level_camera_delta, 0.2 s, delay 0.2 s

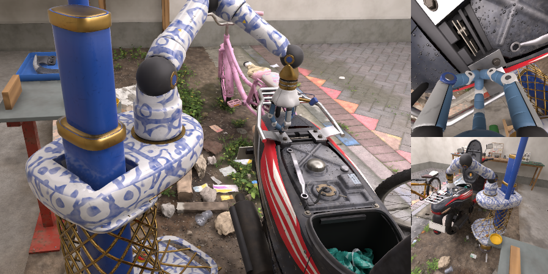R 280 645 1233, -1 100 0, -77 -1 -63, 0, tips 0 -7 143, 7 4 144, -8 4 143. Base. Camera 705, 1 49 87, 100 -3 0

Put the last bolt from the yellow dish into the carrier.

R500501500500499500522t500488503i508505503m492505503 B500500500
